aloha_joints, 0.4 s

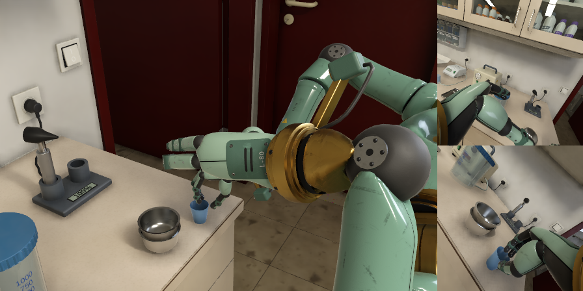R joints 108 18 53 112 -149 -60 113, 460 -21 56, 28 6 -96, 94 20 29, 17, tips 13 24 104, 18 54 105, 4 54 105. L joints 160 95 98 139 104 90 -66, 286 223 358, 55 -69 -46, -78 -63 1, 81, tips 13 10 103, 18 -89 104, 3 -89 105. Torso joints 726. Camera 83 565 591, 44 -74 -50, -86 -51 0
[2.795, 1.658, 1.702, 2.429, 1.822, 1.563, -1.160, 1.00, 0.013, 0.010, 0.103, 0.018, -0.089, 0.104, 0.003, -0.089, 0.105, 1.877, 0.307, 0.922, 1.956, -2.609, -1.042, 1.977, 0.21, 0.013, 0.024, 0.104, 0.018, 0.054, 0.105, 0.004, 0.054, 0.105, 0.726]

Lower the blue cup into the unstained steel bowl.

[2.796, 1.658, 1.703, 2.431, 1.823, 1.564, -1.158, 1.00, 0.013, 0.010, 0.103, 0.018, -0.089, 0.104, 0.003, -0.089, 0.105, 1.814, 0.290, 0.904, 1.913, -2.670, -1.038, 2.004, 0.22, 0.013, 0.024, 0.104, 0.018, 0.054, 0.105, 0.004, 0.054, 0.105, 0.726]
